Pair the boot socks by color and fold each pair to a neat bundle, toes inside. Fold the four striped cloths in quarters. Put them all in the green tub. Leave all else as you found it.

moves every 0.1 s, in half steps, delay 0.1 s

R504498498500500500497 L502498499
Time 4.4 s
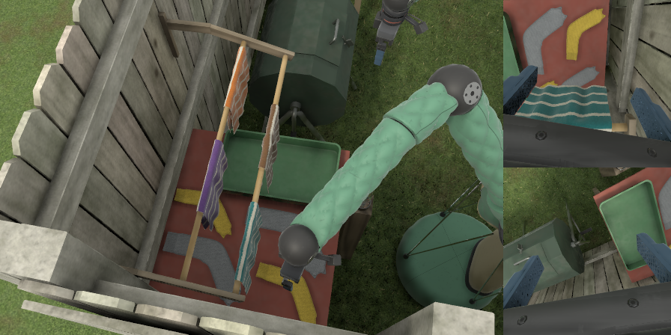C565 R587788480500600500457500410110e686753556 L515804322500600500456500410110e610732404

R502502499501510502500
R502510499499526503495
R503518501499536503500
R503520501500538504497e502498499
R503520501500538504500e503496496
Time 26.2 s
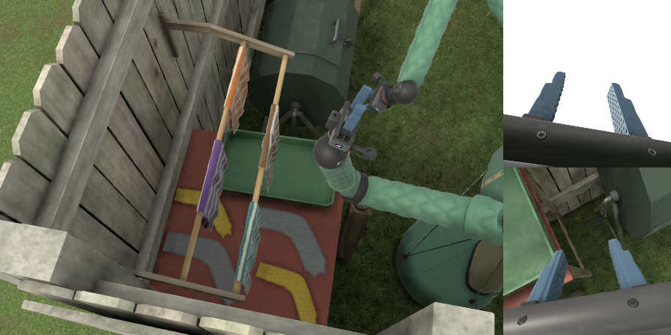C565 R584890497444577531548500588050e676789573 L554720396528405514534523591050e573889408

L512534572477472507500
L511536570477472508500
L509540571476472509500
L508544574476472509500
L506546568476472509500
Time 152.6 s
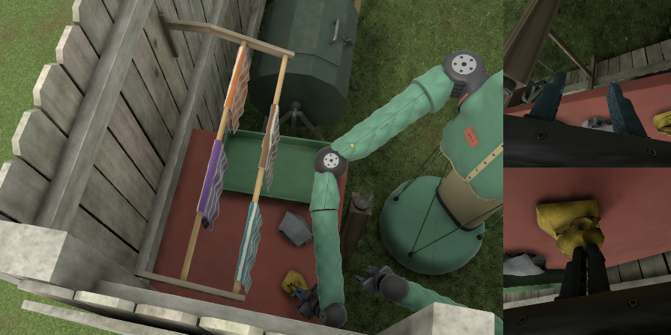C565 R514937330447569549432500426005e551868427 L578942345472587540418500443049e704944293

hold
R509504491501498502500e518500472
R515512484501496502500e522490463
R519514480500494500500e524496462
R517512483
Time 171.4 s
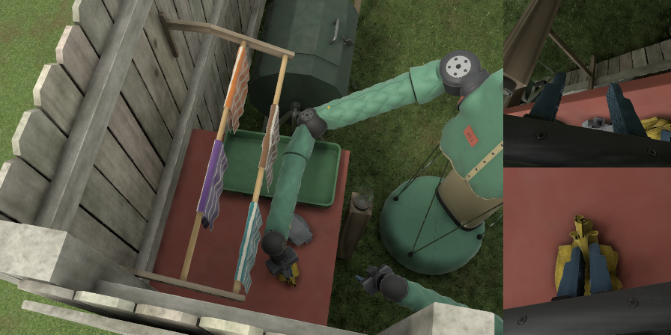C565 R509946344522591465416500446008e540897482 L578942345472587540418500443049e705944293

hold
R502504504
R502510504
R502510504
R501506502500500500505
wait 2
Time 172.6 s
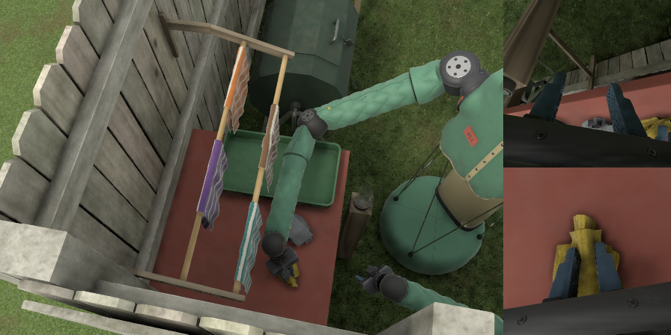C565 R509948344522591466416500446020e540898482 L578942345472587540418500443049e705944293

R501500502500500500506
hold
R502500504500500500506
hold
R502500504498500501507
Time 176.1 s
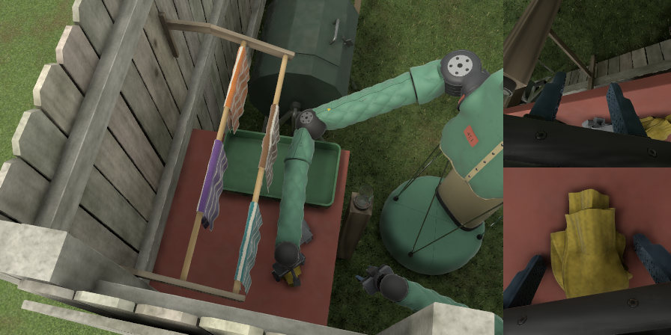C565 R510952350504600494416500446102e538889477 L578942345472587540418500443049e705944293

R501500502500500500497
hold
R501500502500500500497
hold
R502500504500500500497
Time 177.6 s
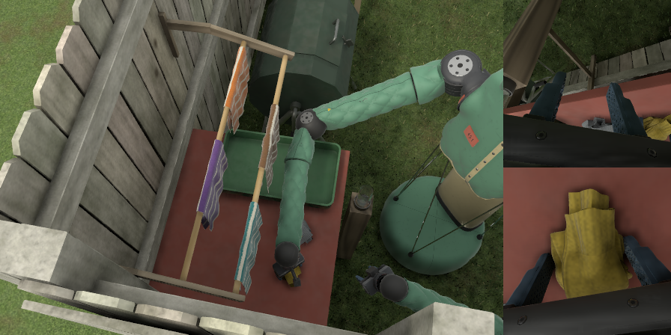C565 R510952350503600494416500446083e538889477 L578942345472587540418500443049e705944293

R501500502500500500500
R501500502498500501497
hold
R501500502500500500497
hold
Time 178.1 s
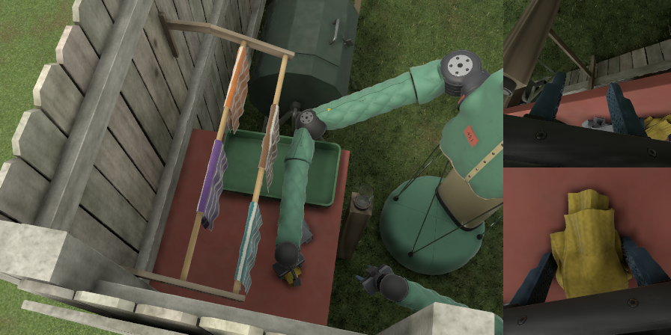C565 R510952350503600494416500446077e538889477 L578942345472587540418500443049e705944293

hold
hold
R502500504497500499497
hold
R501500502500500500497
hold
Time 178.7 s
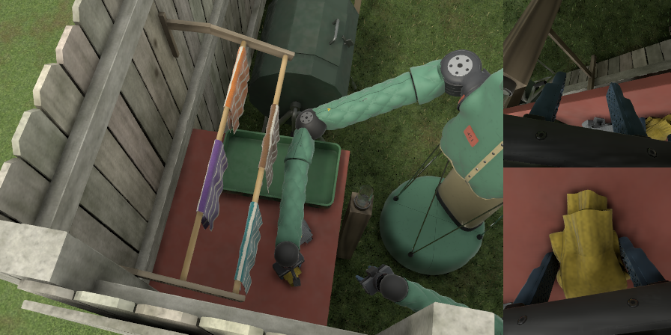C565 R510952350504600494416500446071e538889477 L578942345472587540418500443049e705944293

R501500502500500500497
hold
R502500504498500501497
hold
hold
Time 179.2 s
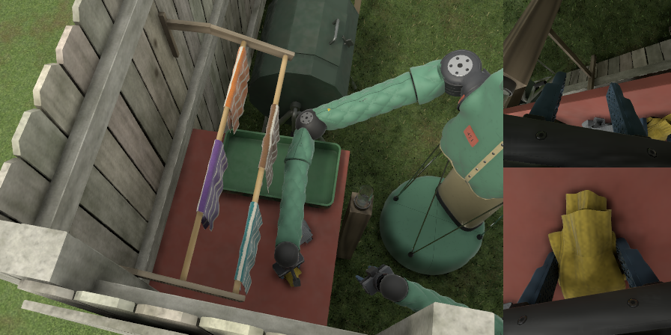C565 R510952350503600494416500446064e538889477 L578942345472587540418500443049e705944293

R501500502500500500497
hold
R501500502500500500497
hold
R502500504498500501497
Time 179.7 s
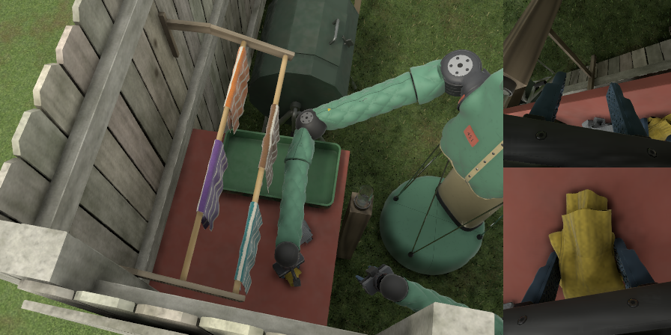C565 R510952350503600495416500446058e538889476 L578942345472587540418500443049e705944293

hold
R499500503500500500497
hold
hold
R501500502498500501497
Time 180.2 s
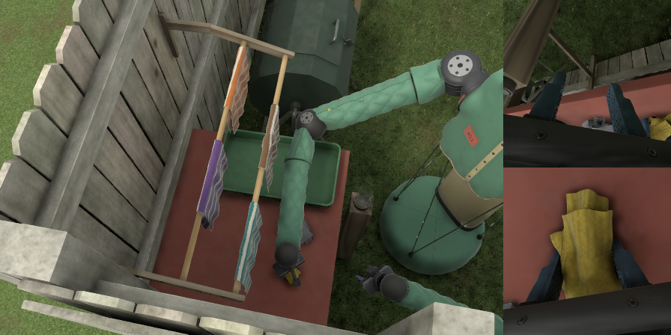C565 R510952350503600495416500446052e538889476 L578942345472587540418500443049e705944293

hold
R501500502500500500497
hold
R501500502498500501497
hold
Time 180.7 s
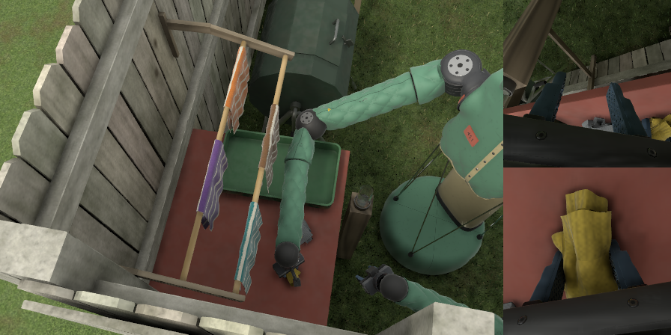C565 R510952350503600495416500446047e538889476 L578942345472587540418500443049e705944293

hold
hold
R501500502500500500497
R501500502500500500496
hold
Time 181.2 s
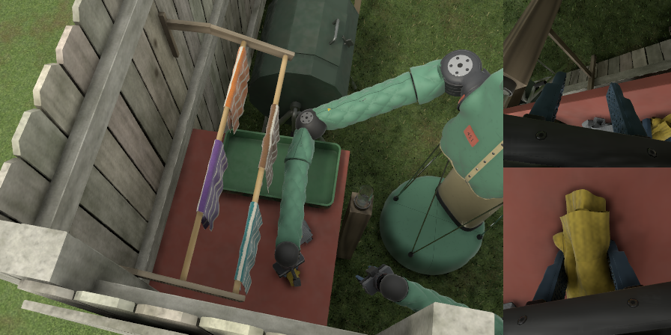C565 R510952350503600495416500446041e538889477 L578942345472587540418500443049e705944293

R501500502498500501497
hold
R501500502499500498497
hold
R501500502498500501497
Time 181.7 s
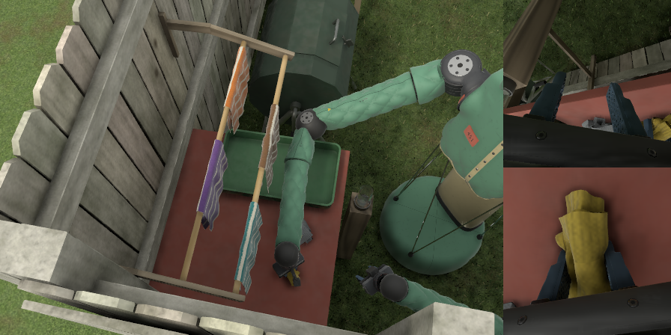C565 R510952350504600494416500446036e538889477 L578942345472587540418500443049e705944293

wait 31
R502500504500500500497
R502500504500500500508
hold
hold
hold
hold
hold
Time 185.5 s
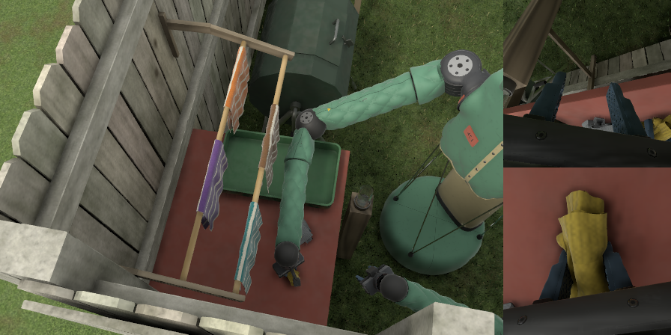C565 R510952350503600494416500446032e537889477 L578942345472587540418500443049e705944293

R501500502500500500508
hold
hold
R501500502500500500508
hold
R502500504
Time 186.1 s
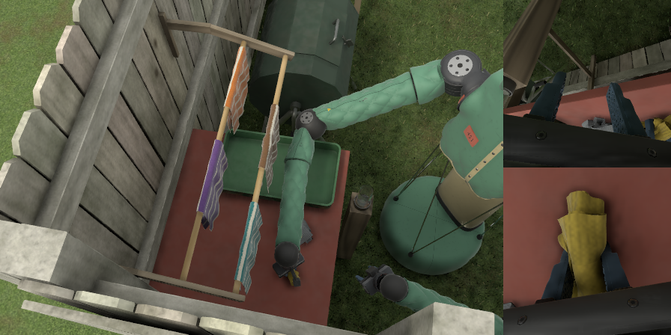C565 R510952350503600495416500446029e538889476 L578942345472587540418500443049e705944293

R502500504498500501508
hold
R501500502500500500508
hold
R501498502
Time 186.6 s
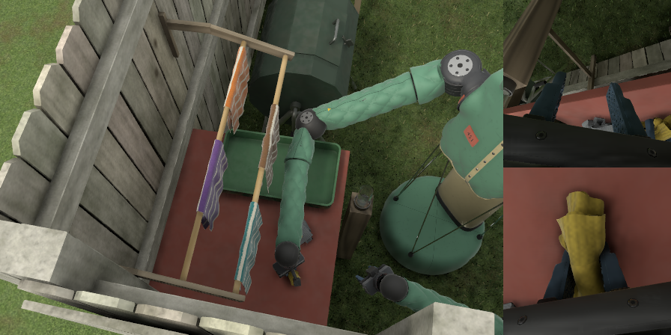C565 R510952350503600495416500446027e538889477 L578942345472587540418500443049e705944293

R502492504497500499497
R502482504497500499508
R504468505500500500497
R506458504
R509450505497500499500
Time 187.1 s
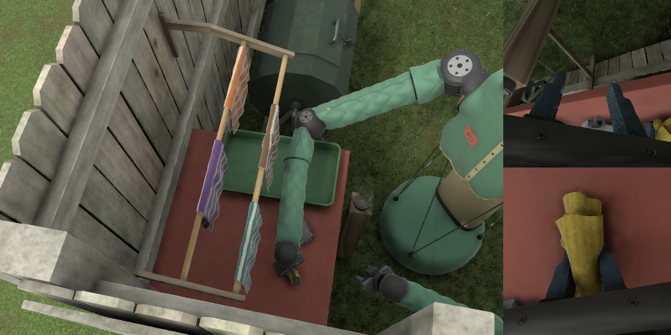C565 R510950350504600494416500446025e537888477 L578942345472587540418500443049e705944293

R512446507
R516438510496500497500
R519436509496500497500
R512454507
R506482504
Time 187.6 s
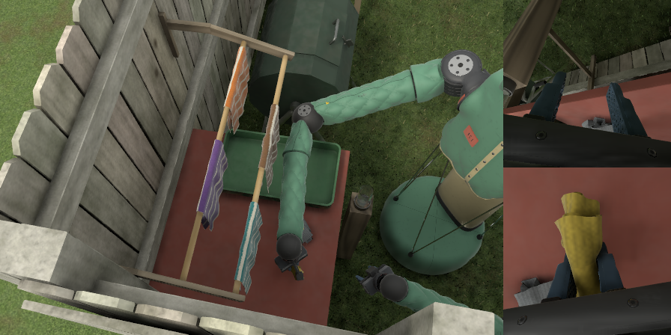C565 R513936352505600492416500446022e535883481 L578942345472587540418500443049e705944293

hold
hold
hold
hold
hold
hold
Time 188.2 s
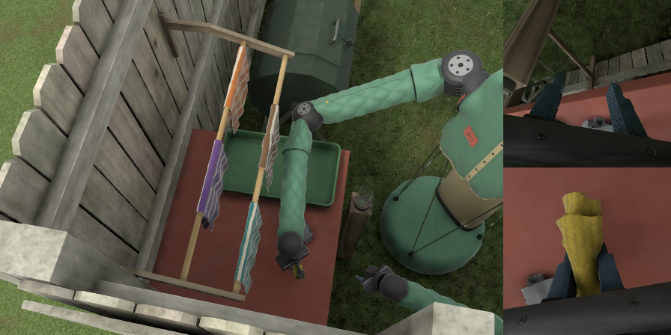C565 R514934352505600492416500446022e535882481 L578942345472587540418500443049e705944293

hold
R515480522496502500500
R528462545493504499500e499510545
R531458561491504500500
R531466565493504499500
R528480569493506499500
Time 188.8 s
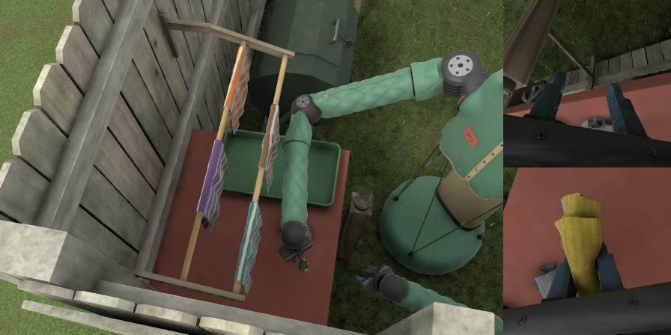C565 R518928359505599487414498448022e534883491 L578942345472587540418500443049e705944293

R526490574496510500500
R527498580496512500500
R527496587496512502500
R527496591496510502500
R527496595496510502500
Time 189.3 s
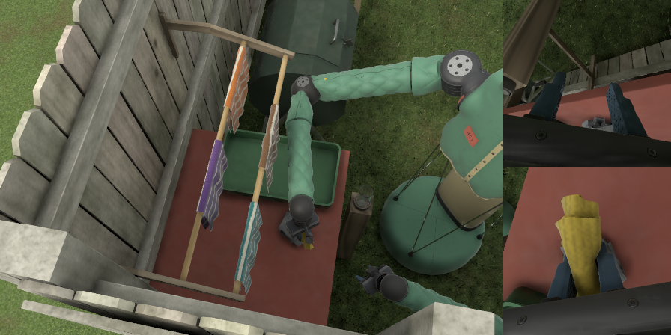C565 R524926379503598482410495456022e536884514 L578942345472587540418500443049e705944293

R526496598496510500500
R526496594496510500500
R524498593496512502500
R523498591496512502500
R521500592496512502500
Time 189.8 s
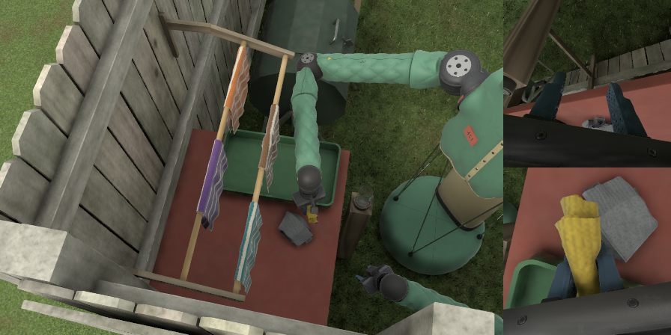C565 R530926403499598478407492465021e542884540 L578942345472587540418500443049e705944293

R517500592497514504500
R508502593498516505500
R504504593496518506500
R499506591495518504500
R495508588497516504500e547474577
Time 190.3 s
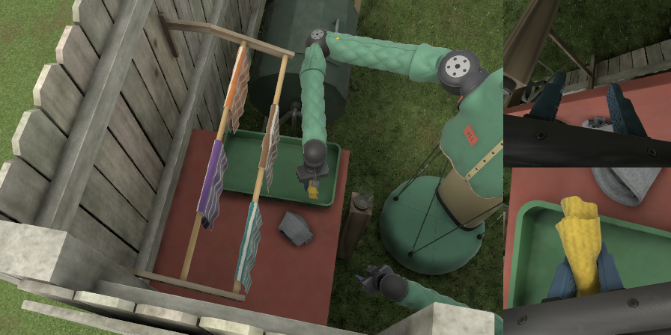C565 R533927427493597475403487478021e553880566 L578942345472587540418500443049e705944293

R487510590500516504500
R477514592502516504500
R468516592502516504500
R458518590502516504500
R450518581504516503500
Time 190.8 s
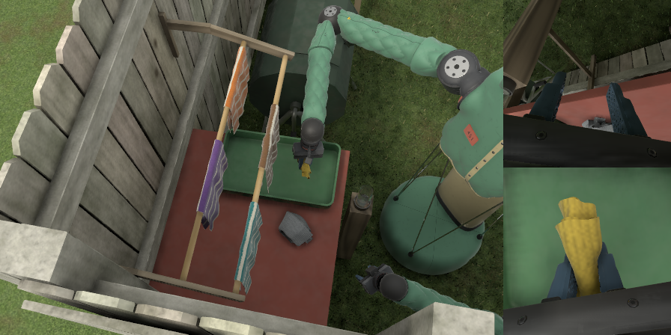C565 R527930451486596476402484493021e566873586 L578942345472588540418500443049e705944293

R442516569504516503500
R438512551505514502500
R435508541506512499500
R428504536507512497500
R423502534507510497500e475502474
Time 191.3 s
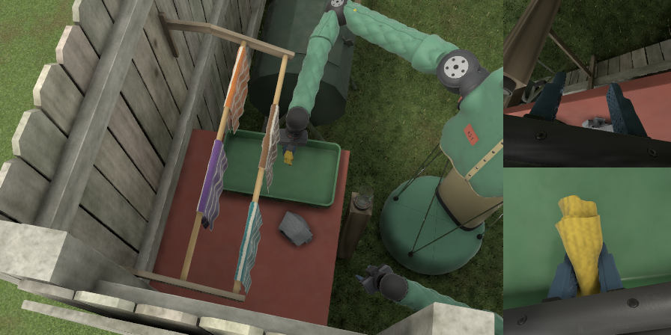C565 R513935467482596481402482504021e572870593 L578942345472588540418500443049e705944293

R419502534508510498500e470504470
R419500534508510498500e472512469
R422502528507510497500e470518465
R423504525507510497500
R426510521510510493500
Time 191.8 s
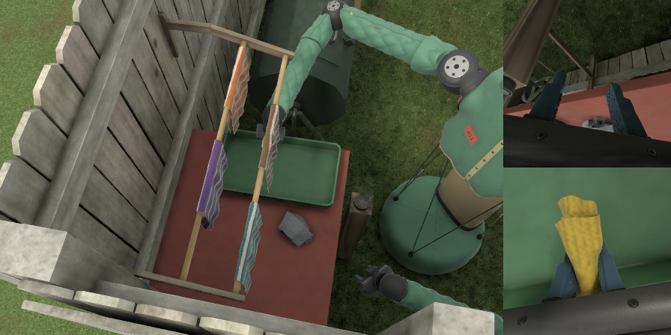C565 R490936476484598489402485513021e567871588 L578942345472588540418500443049e705943293

R432516519510510489500
R433522518511510486500
R438522518512510488500
R462512509508506494500
R490502502504502498500
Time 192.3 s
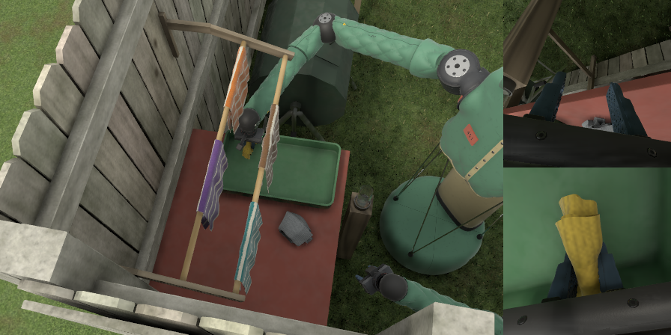C565 R471942481494600499402494520021e558875576 L578942345473588540418500443049e705943293

hold
R504494500
hold
hold
R501498497
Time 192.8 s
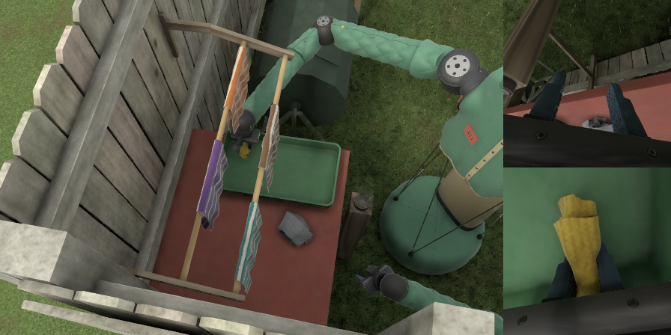C565 R469943481495600501402495521021e557875574 L578942345472588540418500443049e705943293

R502496495
hold
hold
hold
R489508505499500498500
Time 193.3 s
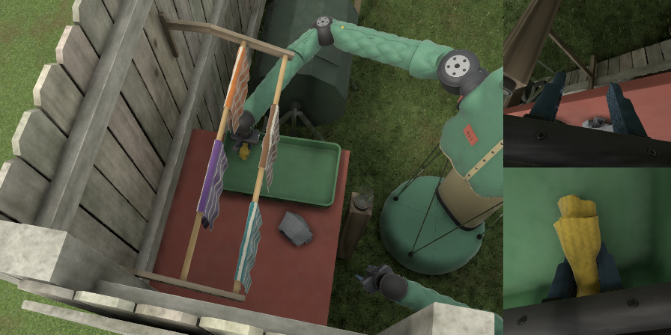C565 R469943481495600501402495521021e557875574 L578942345472588540418500443049e705943293

R477518508497500495500
R477522507498500492500
R482518504499500494500
R493516503
R498514501
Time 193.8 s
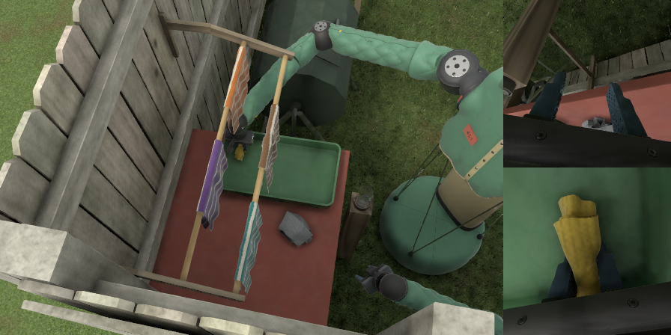C565 R464948482500600500402500521021e555878570 L578942345473588540418500443049e705943293

R502510499
R502506499
hold
hold
hold
R502498499
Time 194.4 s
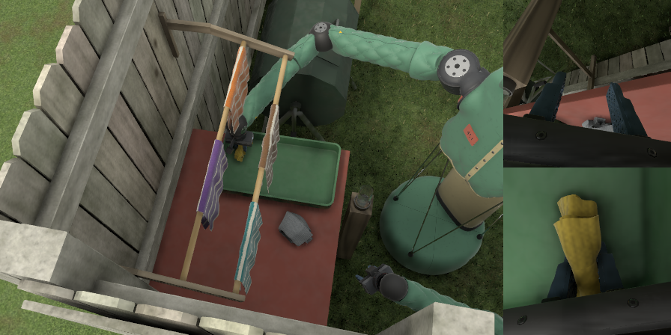C565 R464950482500600500402500521021e555879570 L578942345472588540418500443049e705943293

hold
R502498499500500500510
hold
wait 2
R504498498500500500508
hold
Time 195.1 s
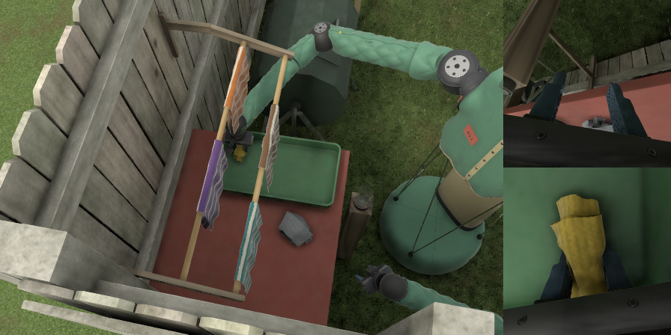C565 R463950482500600500402500521039e555879569 L578942345472588540418500443049e705943293

R504498498500500500509
hold
R502498499500500500509
hold
R504498498501500502509
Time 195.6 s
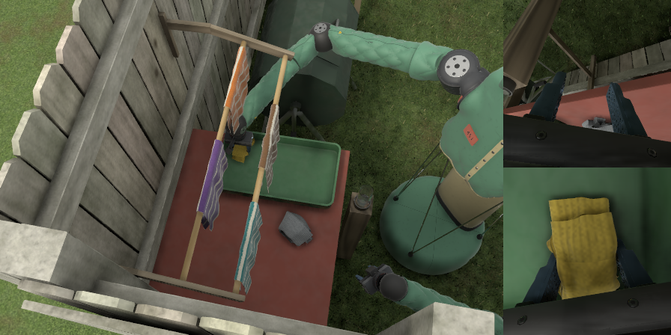C565 R463950482500600500402500521057e555879569 L578942345472588540418500443049e705943293

hold
R503498501500500500508
R503498501
R502496499
R504486498
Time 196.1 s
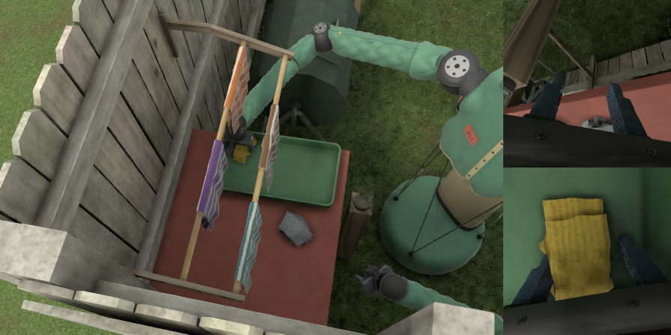C565 R463950482500600500402500521074e555879569 L578942345472588540418500443049e705943293

R504472498
R503454496
R502444495499500503503
R503440492
R503444492
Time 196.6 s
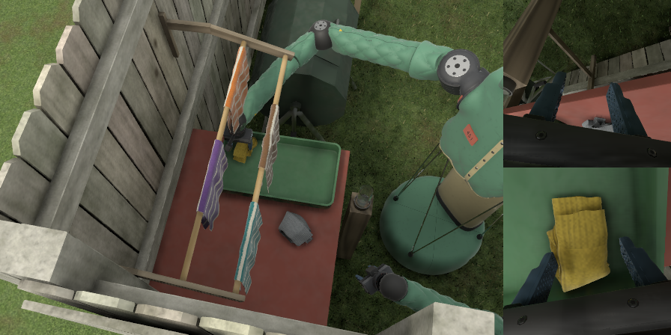C565 R463942482499600500402499521074e555877570 L578942345472588540418500443049e705943293

R508456489500498504500
R514464487498496510500
R524472484497496512500
R529476482495496513500
R524484484
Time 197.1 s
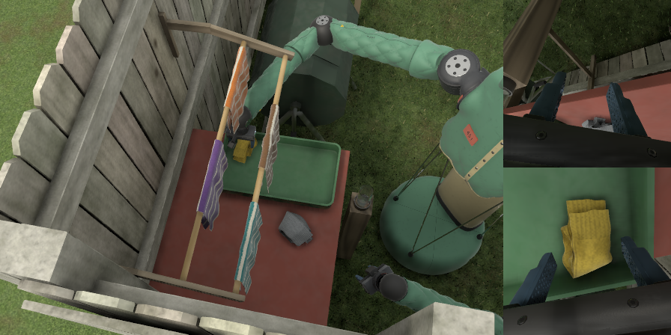C565 R466933479494600498402494519077e556873573 L578942345473588540418500443049e705943293

hold
hold
hold
hold
hold
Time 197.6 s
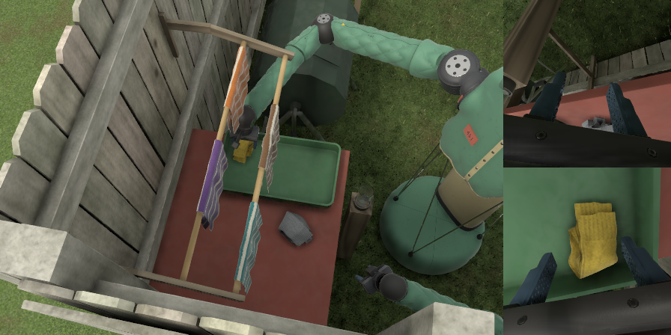C565 R468932477490599497402491518077e557873575 L578942345473588540418500443049e705943293

R505494502
R505494502501500502500
hold
hold
hold
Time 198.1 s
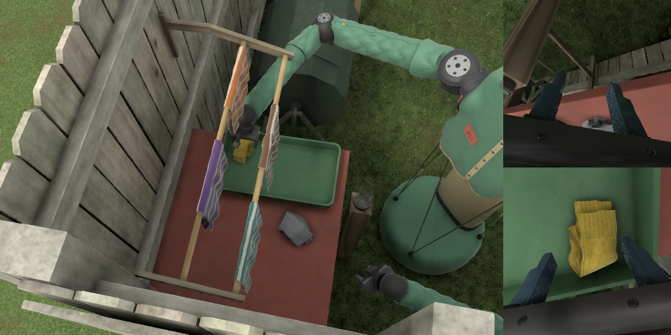C565 R469931478490599497402490518077e558873575 L578942345472588540418500443049e705943293

R545502488497496504500
R588506476494490507504e523496531
R609506473493486508500
R606502472494488507506
R603504469494488507500
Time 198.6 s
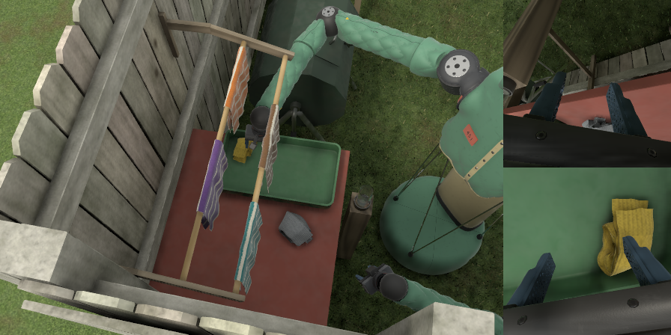C565 R482933474486599493402487513081e562871582 L578942345472588540418500443049e705944293

R596502468494486505500
R591500473492486506500
R588498472494486505506
R590492460495482503500
R590490442495478498503
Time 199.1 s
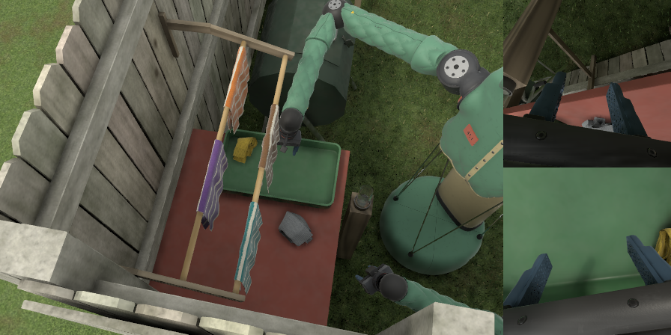C565 R509934467481597485402481501089e569870590 L578942345472588540418500443049e705944293

R581486424496474495500e470516465
R572484409497474495503e456522448
R555482401497474495500
R539484404497474495504
R521486408499472494500
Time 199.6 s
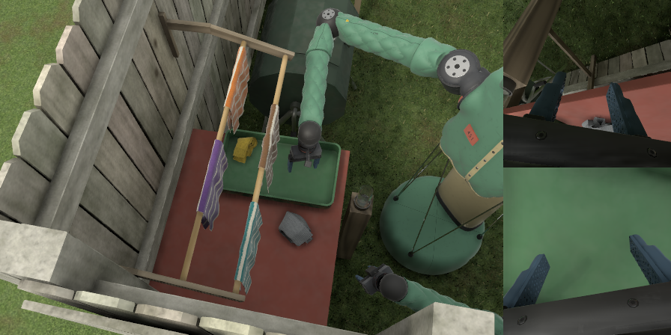C565 R527931445489597479403485479099e563874582 L578942345473588540418500443049e705943293

R507486411502470495503
R497488409504470494500
R493488406504470494503
R492490409504470494500
R489492417504472494500e453508405
